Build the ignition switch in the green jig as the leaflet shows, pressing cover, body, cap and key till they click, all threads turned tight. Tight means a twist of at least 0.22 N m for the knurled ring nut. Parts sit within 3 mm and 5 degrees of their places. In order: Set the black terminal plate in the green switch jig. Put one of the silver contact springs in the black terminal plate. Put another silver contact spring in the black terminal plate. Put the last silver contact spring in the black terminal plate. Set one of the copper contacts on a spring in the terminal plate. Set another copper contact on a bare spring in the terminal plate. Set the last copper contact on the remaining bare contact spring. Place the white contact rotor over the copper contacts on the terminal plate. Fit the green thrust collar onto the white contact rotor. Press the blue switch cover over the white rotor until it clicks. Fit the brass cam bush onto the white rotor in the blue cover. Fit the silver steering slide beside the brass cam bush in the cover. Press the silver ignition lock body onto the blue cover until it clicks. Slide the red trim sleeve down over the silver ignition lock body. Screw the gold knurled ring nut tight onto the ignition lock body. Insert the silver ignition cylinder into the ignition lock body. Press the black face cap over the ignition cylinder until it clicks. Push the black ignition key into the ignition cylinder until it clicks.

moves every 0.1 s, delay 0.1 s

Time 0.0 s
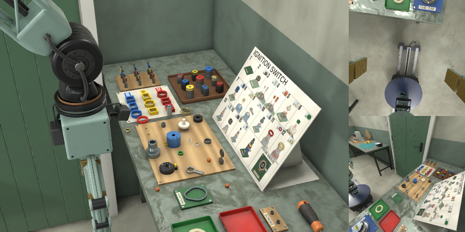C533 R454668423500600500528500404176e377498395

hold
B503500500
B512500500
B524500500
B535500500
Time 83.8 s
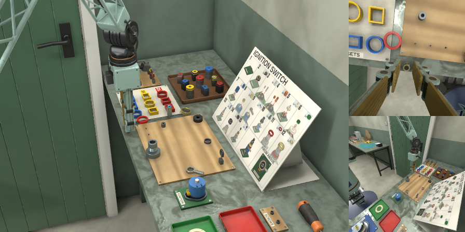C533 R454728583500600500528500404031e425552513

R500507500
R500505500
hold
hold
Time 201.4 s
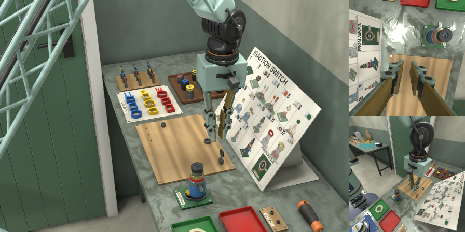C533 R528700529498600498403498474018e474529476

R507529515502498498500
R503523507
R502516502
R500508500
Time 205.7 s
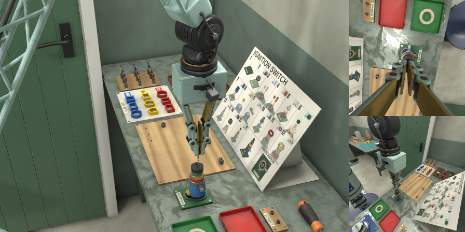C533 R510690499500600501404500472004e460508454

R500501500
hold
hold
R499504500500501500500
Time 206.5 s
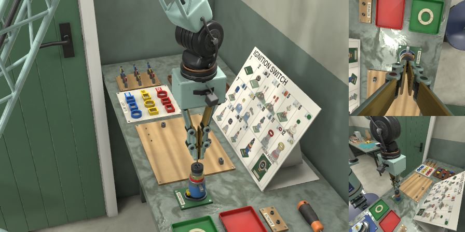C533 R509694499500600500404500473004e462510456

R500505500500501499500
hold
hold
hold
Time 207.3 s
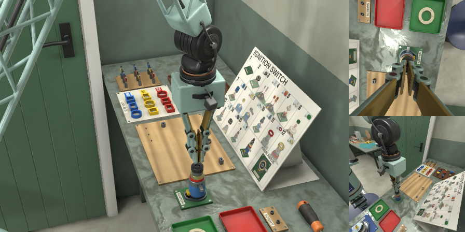C533 R509696499500600500403500474004e463511457

R500506500
R500506500
R500506500
R500507500
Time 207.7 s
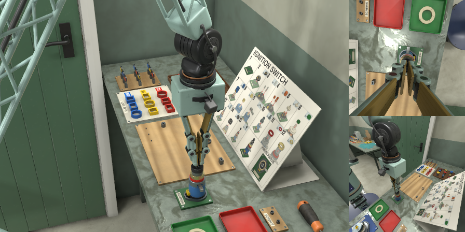C533 R509699499500600500403500474004e464513459

R500507500
R500509500
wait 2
R500507499
R500504499
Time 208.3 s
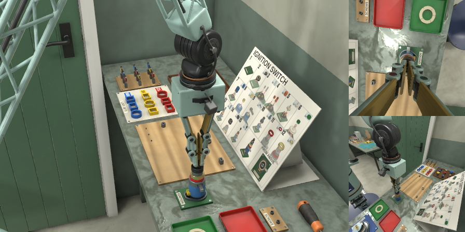C533 R510699499501600500403501474004e465513459

R499503500
R499502500
hold
hold
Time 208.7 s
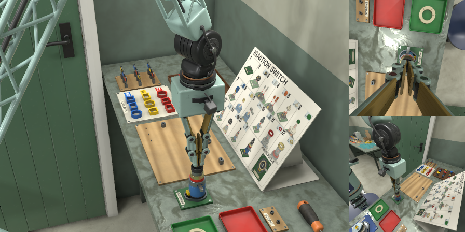C533 R509699499501600500403501474004e464513459

R500502500500500501510
R500502500500500500508
hold
hold
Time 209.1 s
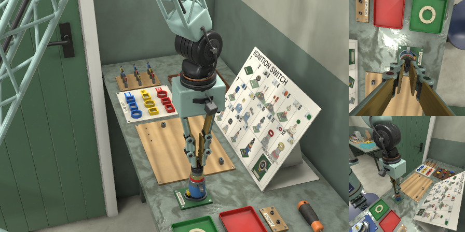C533 R509699499501600500403500474014e465513459

R500499499
hold
hold
hold
hold
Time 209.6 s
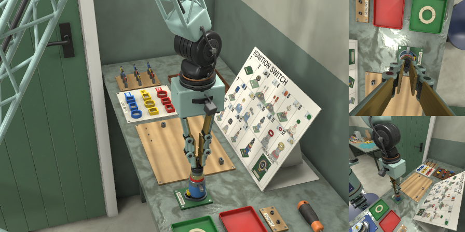C533 R509699498501600500403501474014e464513459

hold
R500490500
R500479501
R499464503
R497457510500500501540
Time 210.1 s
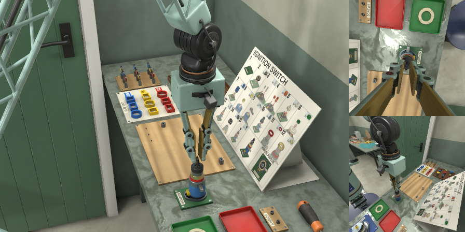C533 R509691499501600500403501474014e459508455

R492461525500500501540
R488473538500500501540
R488487542499500501540
R489494535500500501540
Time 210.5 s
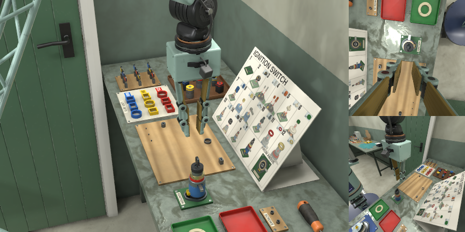C533 R506678512500600500403500474042e451505456

R492500526501500500529
R495501516
R498500508
R499500503501500501500
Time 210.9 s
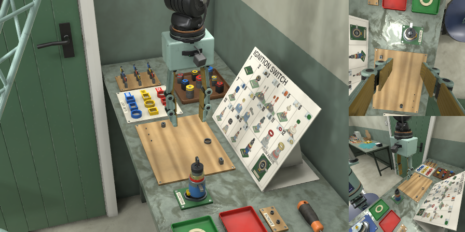C533 R504677520501600500403501474070e450506460

hold
hold
hold
hold
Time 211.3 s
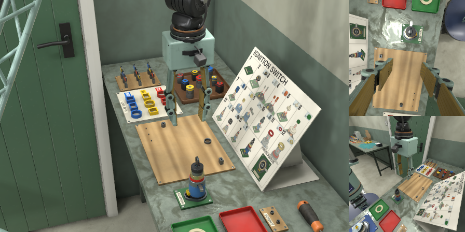C533 R504678520500600500403500474070e450506460

hold
hold
hold
hold
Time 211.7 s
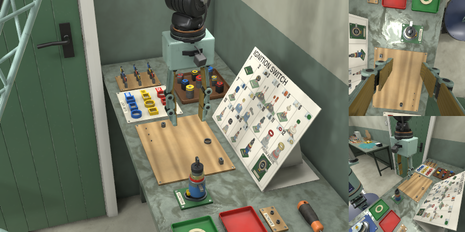C533 R504678520500600500403500474070e451506460

hold
hold
hold
hold
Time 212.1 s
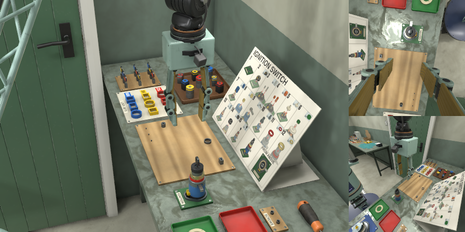C533 R504678520500600500403500474070e451506460

done
